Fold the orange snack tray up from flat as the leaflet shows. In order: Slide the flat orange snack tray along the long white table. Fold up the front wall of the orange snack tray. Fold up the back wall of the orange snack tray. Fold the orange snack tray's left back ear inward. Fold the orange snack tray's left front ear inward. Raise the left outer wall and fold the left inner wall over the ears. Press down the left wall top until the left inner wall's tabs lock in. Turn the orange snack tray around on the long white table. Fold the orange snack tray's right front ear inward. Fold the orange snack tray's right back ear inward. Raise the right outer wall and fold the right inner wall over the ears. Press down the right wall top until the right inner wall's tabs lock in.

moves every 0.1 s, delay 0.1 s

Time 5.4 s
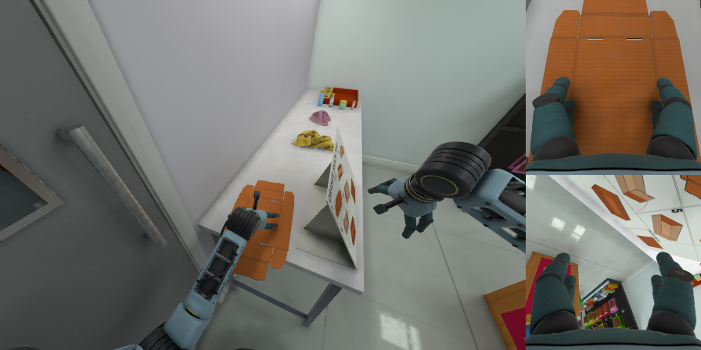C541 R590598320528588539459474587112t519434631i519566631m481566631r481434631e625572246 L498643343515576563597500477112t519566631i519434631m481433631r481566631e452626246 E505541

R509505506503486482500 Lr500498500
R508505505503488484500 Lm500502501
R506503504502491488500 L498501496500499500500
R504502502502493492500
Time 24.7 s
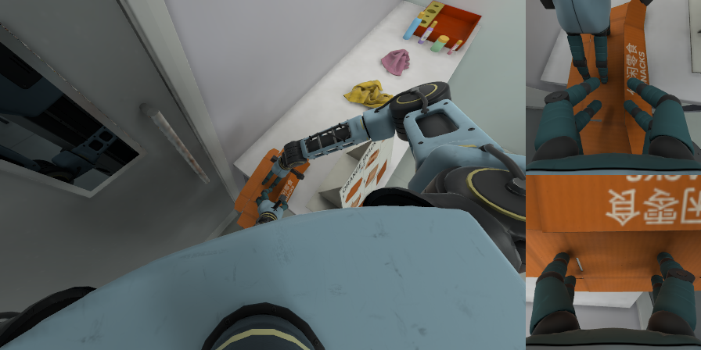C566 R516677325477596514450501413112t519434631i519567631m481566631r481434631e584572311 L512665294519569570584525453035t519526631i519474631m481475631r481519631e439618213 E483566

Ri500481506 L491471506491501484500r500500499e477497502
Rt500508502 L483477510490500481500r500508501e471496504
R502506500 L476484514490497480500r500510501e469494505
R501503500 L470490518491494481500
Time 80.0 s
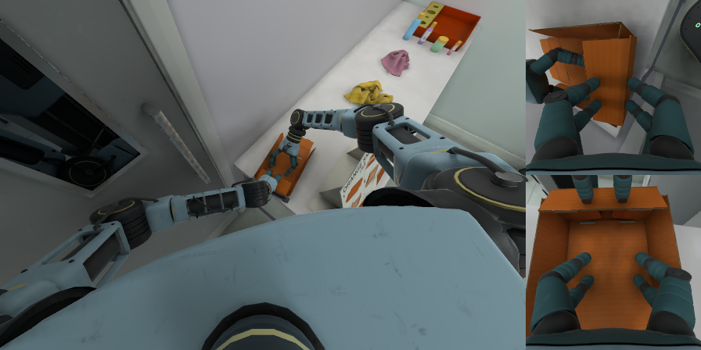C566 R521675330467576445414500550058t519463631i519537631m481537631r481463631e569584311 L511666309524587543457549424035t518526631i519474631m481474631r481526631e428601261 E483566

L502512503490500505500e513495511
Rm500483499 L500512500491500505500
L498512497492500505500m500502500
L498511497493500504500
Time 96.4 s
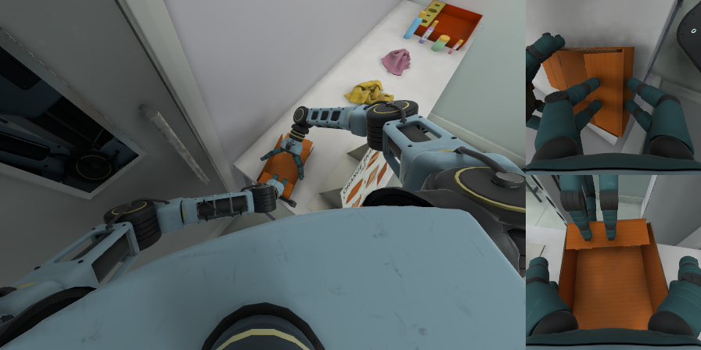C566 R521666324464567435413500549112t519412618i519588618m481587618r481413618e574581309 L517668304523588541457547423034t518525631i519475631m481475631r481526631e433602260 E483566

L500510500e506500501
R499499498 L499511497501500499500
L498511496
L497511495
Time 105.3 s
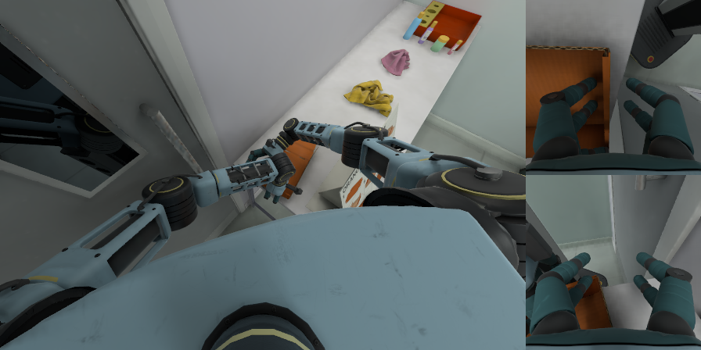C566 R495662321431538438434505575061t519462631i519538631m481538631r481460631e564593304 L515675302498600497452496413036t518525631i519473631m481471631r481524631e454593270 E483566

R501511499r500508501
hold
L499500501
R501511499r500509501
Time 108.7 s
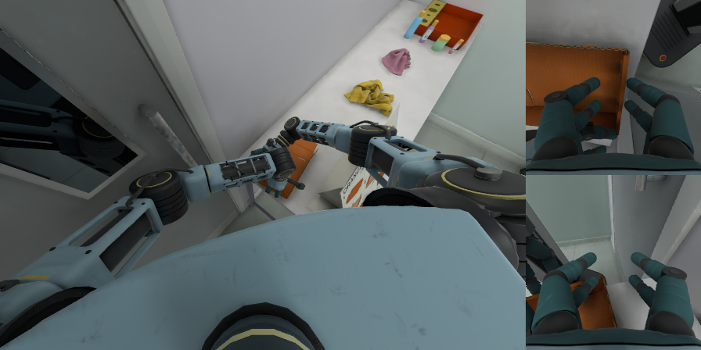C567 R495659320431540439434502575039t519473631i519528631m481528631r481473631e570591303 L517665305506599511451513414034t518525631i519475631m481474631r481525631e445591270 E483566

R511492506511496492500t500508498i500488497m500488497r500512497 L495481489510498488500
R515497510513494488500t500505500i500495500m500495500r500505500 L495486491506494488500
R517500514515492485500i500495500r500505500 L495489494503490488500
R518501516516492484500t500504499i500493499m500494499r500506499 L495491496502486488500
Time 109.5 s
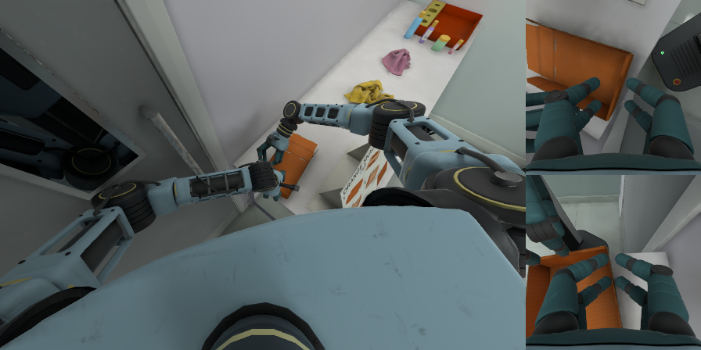C566 R505659329456574449424499565017t519482630i519515630m481515630r481485629e576579310 L515657303525593527480532407034t518525631i519475631m481474631r481525631e429595265 E483566

R508502512519491486500t500497501i500506501r500494502 L494496497501477489500
R507502511519491486500 L494496496501477489500
R506502510519491486500 L494496496501477490500e491511484
R505503509519492487500m500501500e495483508 L494495496501477490500e492511484
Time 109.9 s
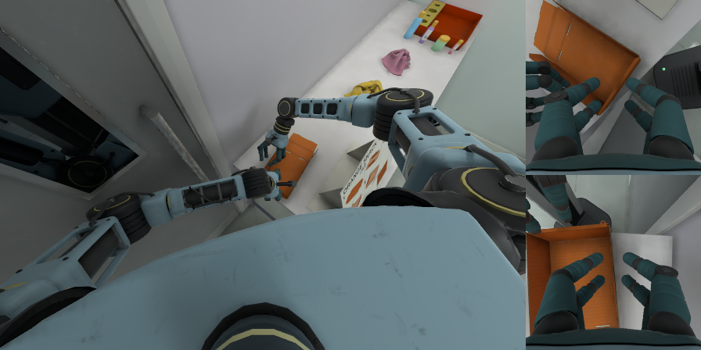C566 R509661333473589463418499557025t519479631i519521631m481520631r481479631e576574312 L513656302528590534508533406034t518525631i519475631m481474631r481525631e425600259 E483566

R505503508519493488500 L493495496501477489500e492511483
R504505507517495489500 L493495495501478489500
R504507506516496490500 L491494495502479489500
R503511504515498491500 L490493494503479488500
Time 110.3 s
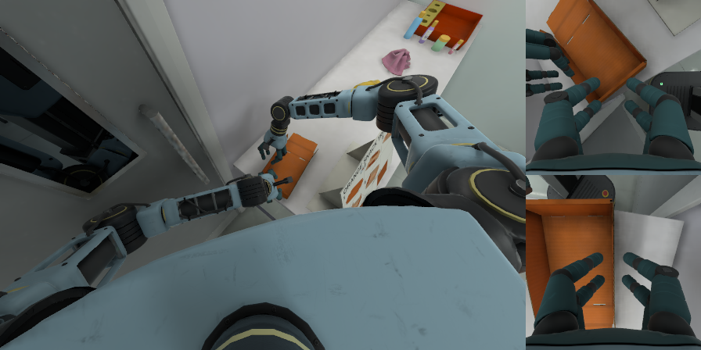C566 R511662337487597479414499551025t519479631i519521631m481521631r481479631e575570314 L511654301529586542535531412034t518525631i519475631m481474631r481525631e423603253 E483566

R502514503514499491500 L487493493503479488500
R502518502513500492500 L485493491503479487500
R501520502512500493500 L482493490504479487500
R502518501510500494500 L480493490503478487500e485507470
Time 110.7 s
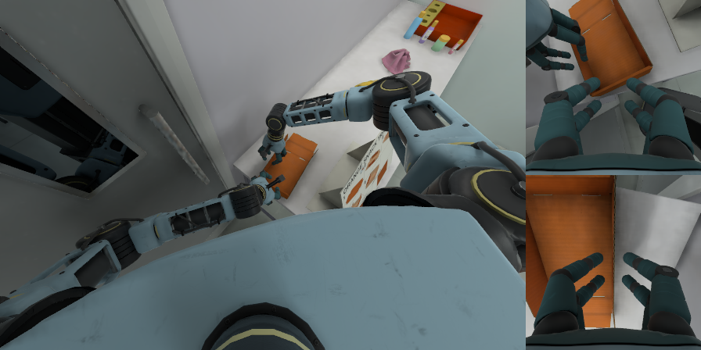C566 R512668338496600494414500551026t519479631i519521631m481521631r481479631e572570315 L507651300530580551558527423034t518525631i519475631m481474631r481525631e418607244 E483566

R501515500507500496500 L479493490503478488500
L478493489503478488500
R500504499503500499500 L478493489503478488500
R500501499 L477492489503478488500
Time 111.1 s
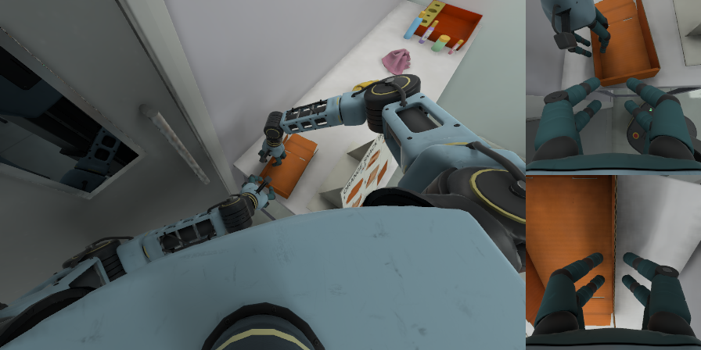C566 R512672339500600500414500551026t519479631i519521631m481521631r481479631e570571315 L500649297527575561578520441034t518525631i519475631m481474631r481525631e414608234 E483566

L476492488502478488500
L476492488502478488500e489499470
L476493489502479488500e490498472
L478494490502481489500e491498475
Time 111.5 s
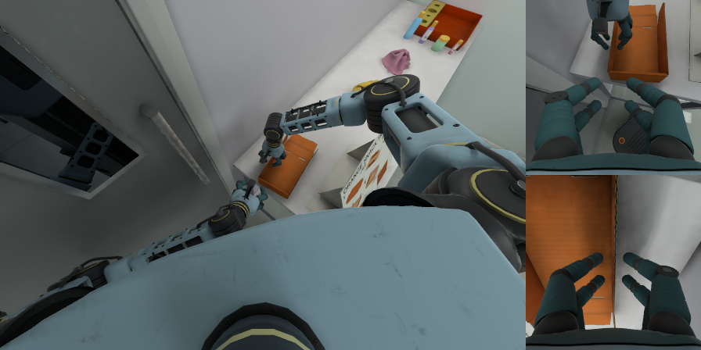C566 R512672339500600501414499550026t519479631i519521631m481521631r481479631e570572315 L492646294522570568592509462034t518525631i519475631m481474631r481525631e411609224 E483566

L481495491502484491500e493498478
L486496493502488493500
L489497495501491496500
hold
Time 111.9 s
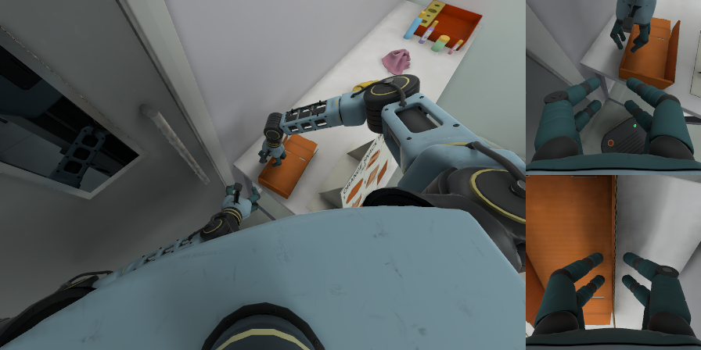C566 R512672339500600501414499551026t519479631i519521631m481521631r481479631e570572315 L487645292517567572597501476034t518525631i519475631m481474631r481525631e409608218 E483566

hold
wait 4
L500500498
R501500499 L501499497
hold
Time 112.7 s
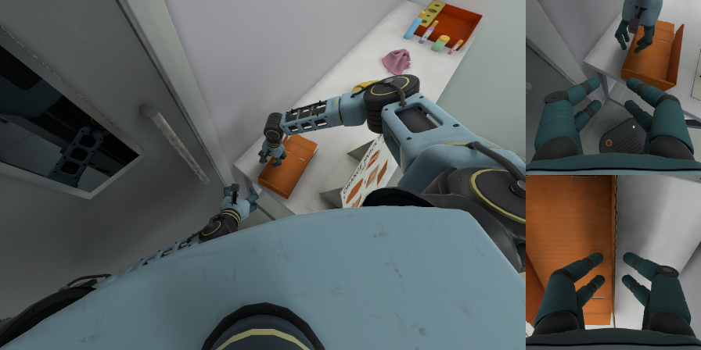C566 R512672339500600501414499550026t519479631i519521631m481521631r481479631e570572315 L486645291516567572598500478034t518525631i519475631m481474631r481525631e409608217 E483566

hold
hold
hold
Rt500505500i500495500m500494500r500505500
hold
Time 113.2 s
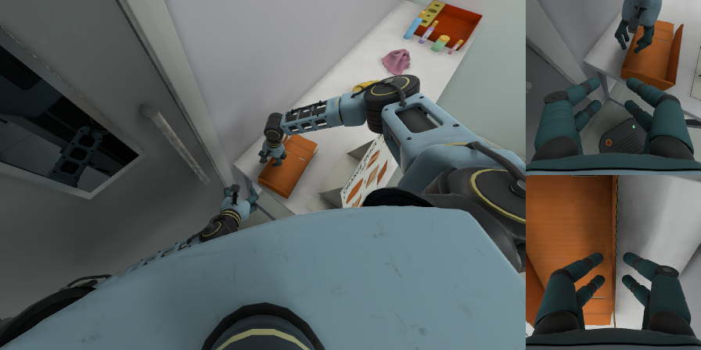C566 R512672339500600501414499551025t519479631i519521631m481521631r481479631e570572315 L486644291516567572598500478034t518525631i519475631m481474631r481525631e409608217 E483566

Rt500505500r500505500
Rt500505500i500495500m500494500r500505500
Rt500505500i500495500m500494500r500505500
Rt500505500i500495500m500494500r500505500
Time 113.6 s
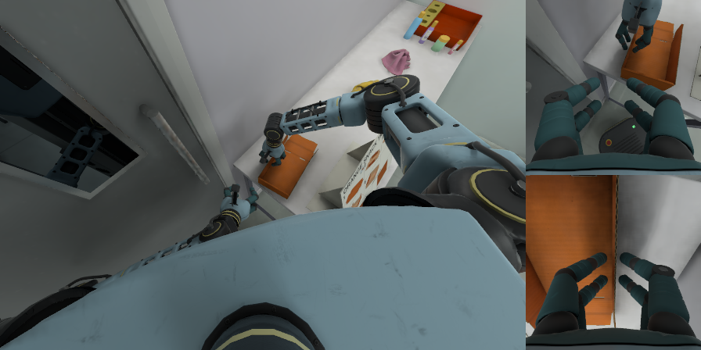C566 R512672339500600501414499551013t519486631i519515631m481514631r481485631e570572315 L486644291516567572598500478034t518525631i519475631m481474631r481525631e409608217 E483566

Rt500505500i500495500m500494500r500505500
Rt500505500i500495500m500494500r500505500
Rt500505500i500495500m500494500r500505500
Rt500505500i500495500r500505500
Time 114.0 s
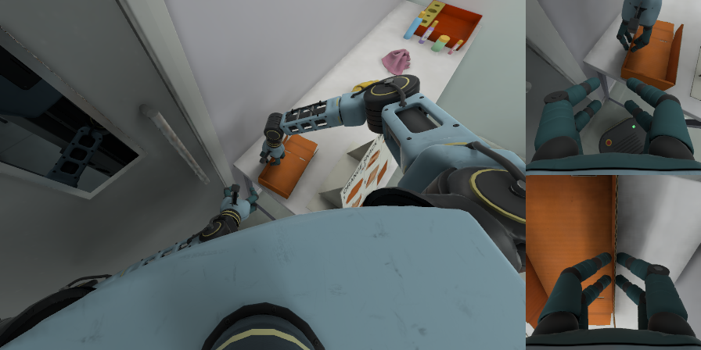C566 R512672339500600501414499551002t519491631i519510631m481507632r481490631e570572315 L486644291516567572598500478034t518525631i519475631m481474631r481525631e409608217 E483566

Rt500499500i500495500m500499499r500501500
Rt500505497i500493496m500491495r500508496
Rt500510494i500485491m500483490r500516491
Rt500516492i500480488m500477487r500523487
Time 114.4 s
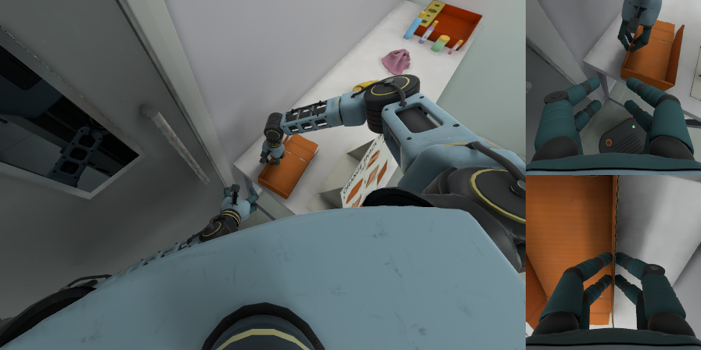C566 R512672339500600501414499551000t519493631i519507631m481506631r481492631e570572315 L486644291516567572598500478034t518525631i519475631m481474631r481525631e409608217 E483566

Rt500514493
Rr500521488
R500499499
R500498499
R500494499
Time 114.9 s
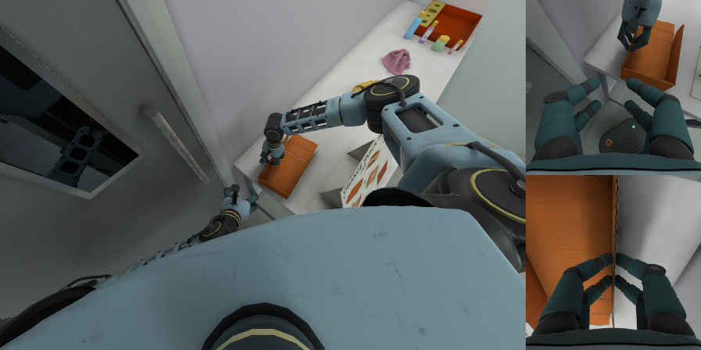C566 R512672339500600501414499550000t519494630i519506630m481505631r481493631e570572315 L486644291516567572598500478034t518525631i519475631m481474631r481525631e409608217 E483566

R500486499500499500500
R501480498500496500500
R502477497500492500500
R503478496500489500500
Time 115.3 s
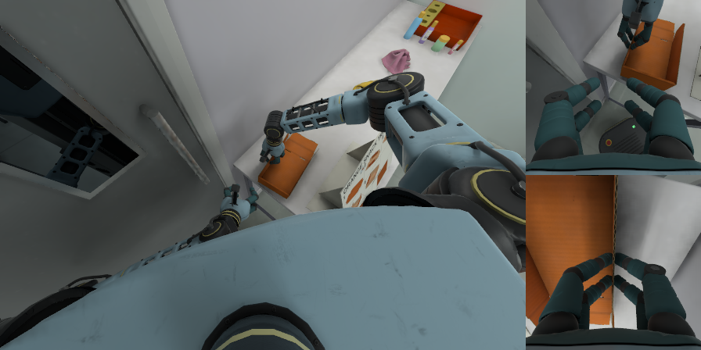C566 R512668339500600501413499549000t519494630i519506630m481505631r481493631e572569315 L486644291516567572598500478034t518525631i519475631m481474631r481525631e409608217 E483566

R503483496500489500500
R502489497499492499500
R501494498
Re497496502
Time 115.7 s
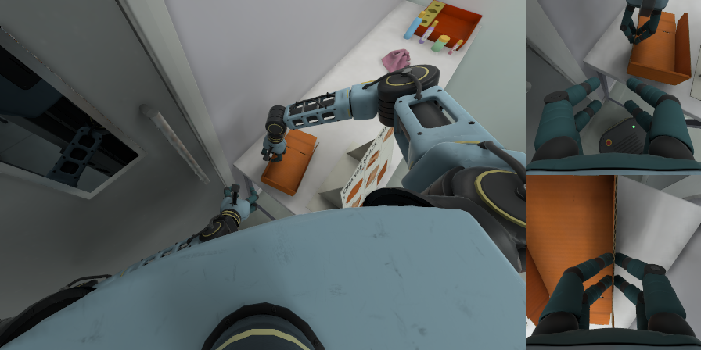C566 R513663338500600500408500538000t519494630i519506630m481505631r481493631e574567316 L486644291516567572598500478034t518525631i519475631m481474631r481525631e409608217 E483566

R500499499500499500500
hold
hold
hold
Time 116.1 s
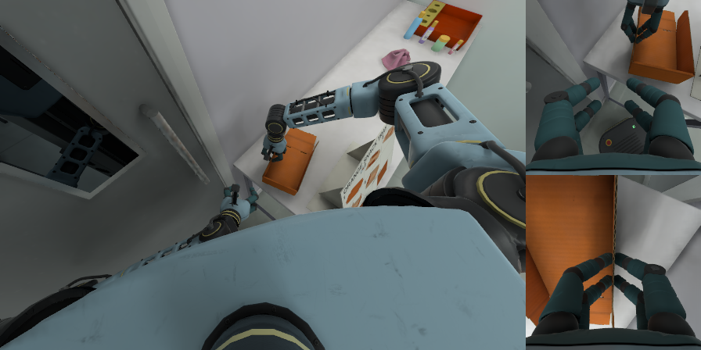C566 R513662338500600500407500538000t519494630i519506630m481505631r481493631e574565316 L486644291516567572598500478034t518525631i519475631m481474631r481525631e409608217 E483566

R502497498500496500500
R505495496500491500500
R509493495500485500500
R512493493500480500500
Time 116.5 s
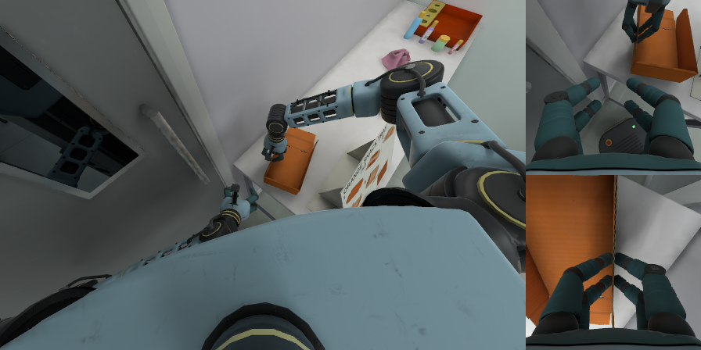C566 R514661337500600500405500530000t519494630i519506630m481505631r481493631e576565316 L486644291516567572598500478034t518525631i519475631m481474631r481525631e409608217 E483566

R514494493500477500500
R515496492500476500500
R516497492500476500500
R517498492500476500500
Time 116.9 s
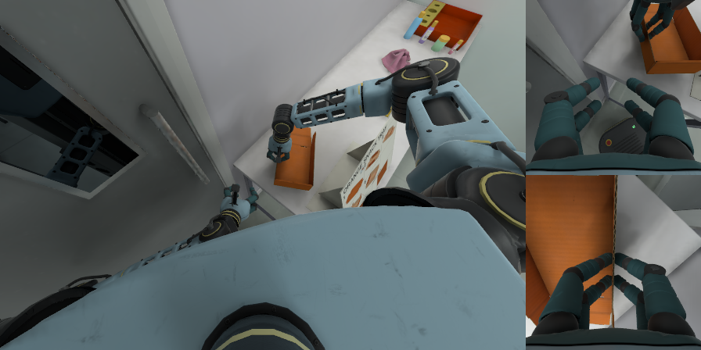C566 R519660335499600500400499505000t519494630i519506630m481505631r481493631e580563314 L486644291516567572598500478034t518525631i519475631m481474631r481525631e409608217 E483566

R517499491500476499500
R518499490500476499500e513493496
R517499490500476499500e512493496
R516499490500477500500e512493496
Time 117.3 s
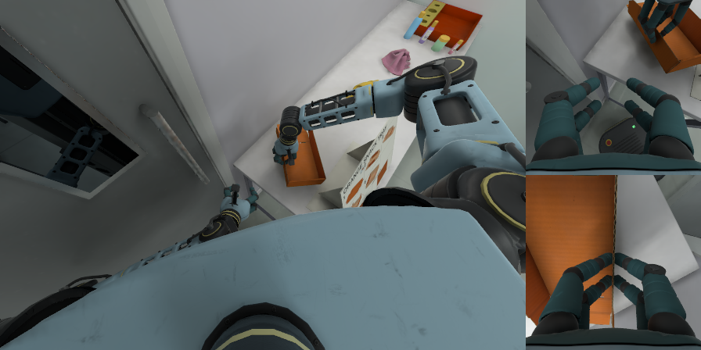C566 R525660333500600500402500478000t519494630i519506630m481505631r481493631e585561313 L486644291516567572598500478034t518525631i519475631m481474631r481525631e409608217 E483566

R515500489500477500500
R515500489500477500500
R514499488500477500500
R512499489500476500500
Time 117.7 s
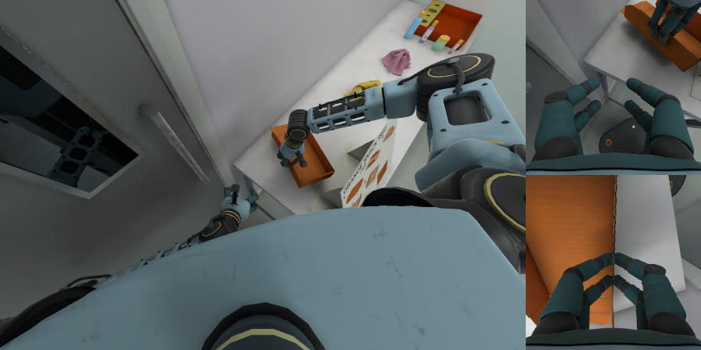C566 R529660329499600500411499454000t519494630i519506630m481505631r481493631e589559311 L486644291516567572598500478034t518525631i519475631m481474631r481525631e409608217 E483566

R510499488500476499500
R509500486500476499500
R508499486500477500500
R508499487500477500500e511502493
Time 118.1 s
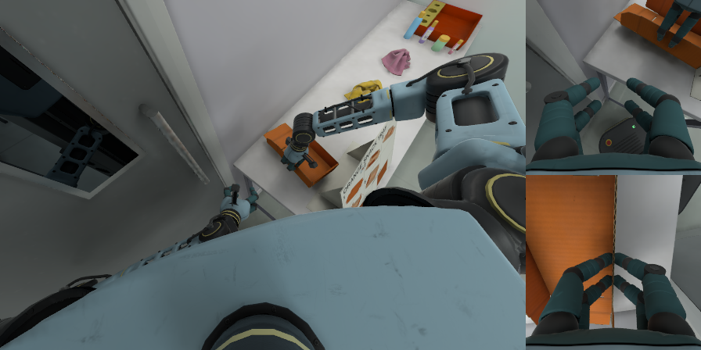C566 R533660326500600500426500433000t519494630i519506630m481505631r481493631e592558310 L486644291516567572598500478034t518525631i519475631m481474631r481525631e409608217 E483566

R509499488500477500500
R511500488500477500500
R512500489500476500500
R512500490500476500500
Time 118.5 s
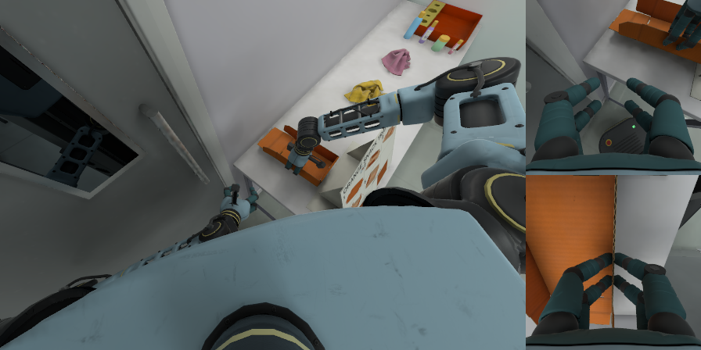C566 R536660322499600500446499416000t519494630i519506630m481505631r481493631e596559307 L486644291516567572598500478034t518525631i519475631m481474631r481525631e409608217 E483566

R510499490500476500500e511503491
R509499490500477500500
R507499490500477500500
R506500491501477499500
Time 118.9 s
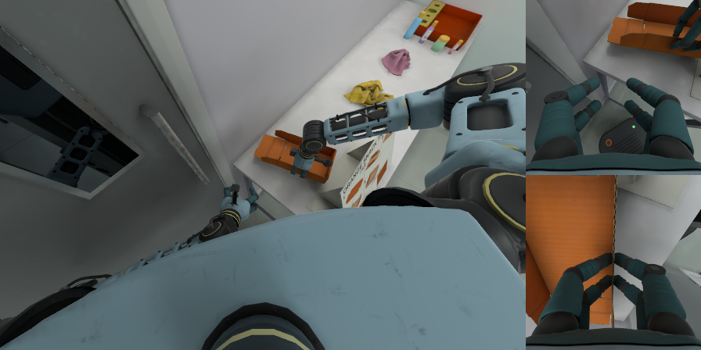C566 R539660319499600500470499405000t519494630i519506630m481505631r481493631e599559305 L486645291516567572598500478034t518525631i519475631m481474631r481525631e409608217 E483566

R503499491500476499500
R502499491500476500500
R501499492500476500500e505505495
R500500492500477500500e504505496
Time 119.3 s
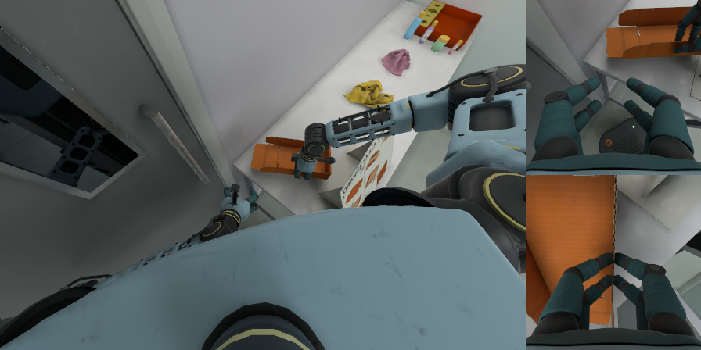C566 R540660317499600499496499400000t519494630i519506630m481505631r481493631e600559304 L486645291516567572598500478034t518525631i519475631m481474631r481525631e409608217 E483566

R500500492500477500500e502503498
R499499493501477500500
R498499495501476500500
R497499496500476500500
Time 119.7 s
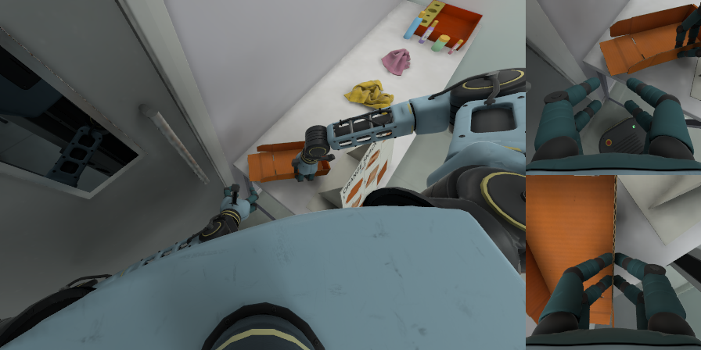C566 R540660315500600500521500402000t519494630i519506630m481505631r481493631e601560303 L486644291516567572598500478034t518525631i519475631m481474631r481525631e409608217 E483566

R497500497500476500500
R498500498500477500500
R498501498500477500500e500504499
R498501499500477500500t500512494i500480489m500479488r500522487
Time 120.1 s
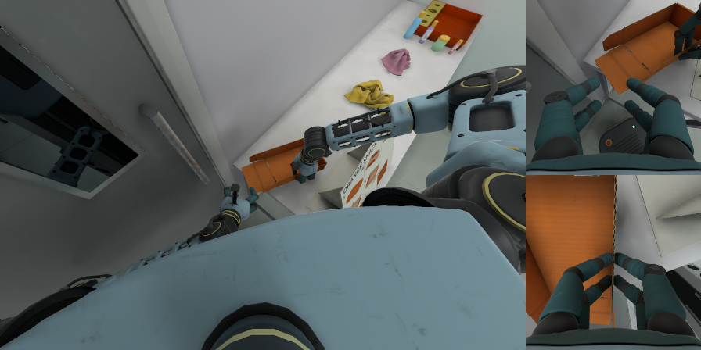C566 R539660315500600499546499411000t519494630i519506630m481505631r481493631e600560304 L486644291516567572598500478034t518525631i519475631m481474631r481525631e409608217 E483566

R498503500500476500500
R499505502501476500500
R499508503501476500500
R499510504500477500500
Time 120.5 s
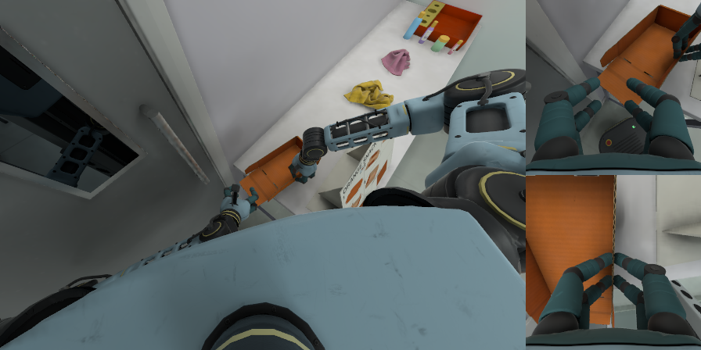C566 R539662315500600500568500426000t519494630i519506630m481505631r481493631e599561304 L486645291516567572598500478034t518525631i519475631m481474631r481525631e409608217 E483566

R499513505500477500500
R501516506500479500500
R501518505500483500500
R501518503501488500500
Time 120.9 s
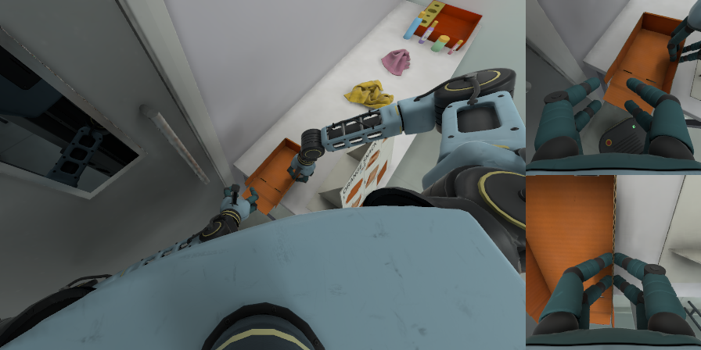C566 R539667317500600499583499444000t519494630i519506630m481505631r481493631e596563306 L486645291516567572598500478034t518525631i519475631m481474631r481525631e409608217 E483566

R501516502
R500513501
R500508499
hold
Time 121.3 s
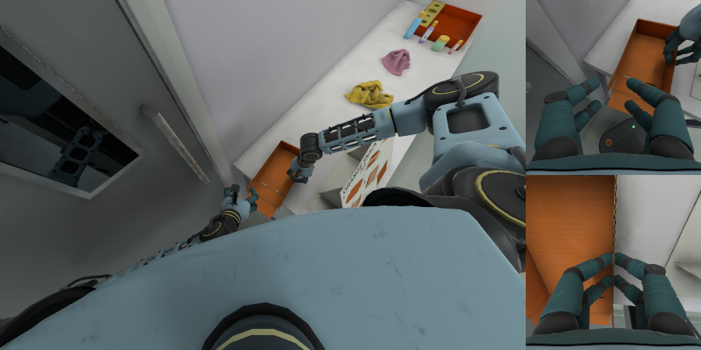C566 R539672318500600500586500449000t519494630i519506630m481505631r481493631e594565307 L486645291516567572598500478034t518525631i519475631m481474631r481525631e409608217 E483566

hold
R500500499500500500500
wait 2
Rt500509496i500485492m500484492r500517491
Rt500503499i500495498m500494498r500506498
Rt500499500i500501500m500501500r500499500
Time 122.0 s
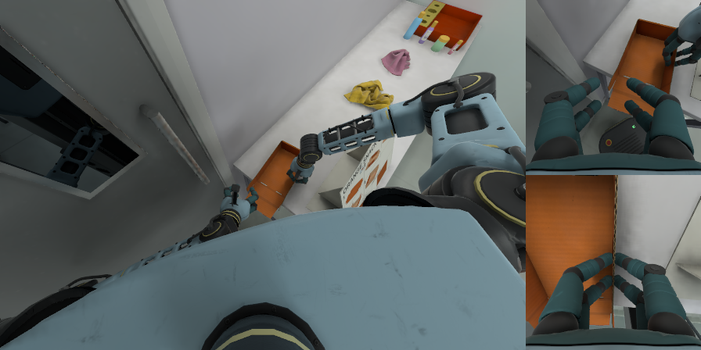C566 R539672318500600500586500449000t519494630i519506630m481505631r481493631e594565307 L486645291516567572598500478034t518525631i519475631m481474631r481525631e409608217 E483566

Rt500497500i500503500m500503500r500497500
Rt500495500i500505500m500505500r500495500
Rt500482500i500518500m500519499r500483499
Rt500474500i500528500m500530499r500472499
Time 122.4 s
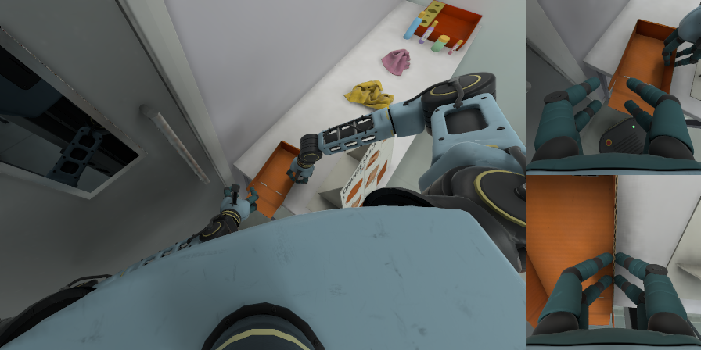C566 R539672318500600500586500449004t519490631i519510631m481509631r481489631e594565307 L486645291516567572598500478034t518525631i519475631m481474631r481525631e409608217 E483566

Rt500475500i500525500m500527500r500475500
Rm500517500
Rr500493500
Ri500503500
